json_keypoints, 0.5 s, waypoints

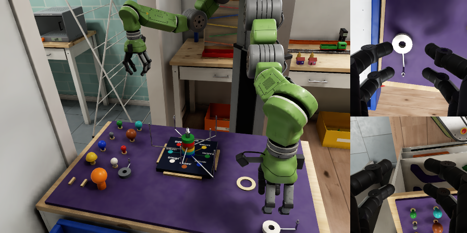R 420 -172 953, 0 0 -100, -72 70 0, 39, tips 19 -28 147, 18 27 147, -18 28 147, -18 -28 147. L 352 640 893, 0 -1 -100, -50 -87 1, 38, tips 18 27 146, 18 -27 146, -18 -27 146, -18 27 146. Base. Camera 717 969 1408, -32 -79 -52, -91 41 -6
{"right": {"points": [420.1, -171.9, 1073.2, 441.3, -192.3, 953.2, 399.1, -151.1, 953.2], "thumb": [18.6, -27.8, 146.7], "index": [18.4, 27.1, 146.8], "middle": [-18.4, 27.8, 146.8], "ring": [-18.4, -27.6, 146.9]}, "left": {"points": [352.3, 641.5, 1012.9, 337.2, 614.4, 893.3, 366.2, 665.1, 892.5], "thumb": [18.2, 27.2, 146.4], "index": [18.4, -27.2, 146.4], "middle": [-18.4, -26.9, 146.3], "ring": [-18.4, 27.2, 146.5]}, "base": [0.0, 0.0, 0.000]}

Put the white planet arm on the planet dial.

{"right": {"points": [420.2, -172.7, 1072.9, 441.3, -193.0, 952.9, 399.2, -151.9, 953.0], "thumb": [18.6, -27.9, 146.7], "index": [18.4, 27.0, 146.8], "middle": [-18.4, 27.9, 146.8], "ring": [-18.4, -27.5, 147.0]}, "left": {"points": [349.6, 653.7, 955.1, 336.1, 628.0, 835.1, 363.9, 679.6, 835.2], "thumb": [18.1, 27.3, 146.4], "index": [18.4, -27.2, 146.3], "middle": [-18.4, -26.3, 146.2], "ring": [-18.4, 26.9, 146.4]}, "base": [0.0, -0.1, -0.001]}
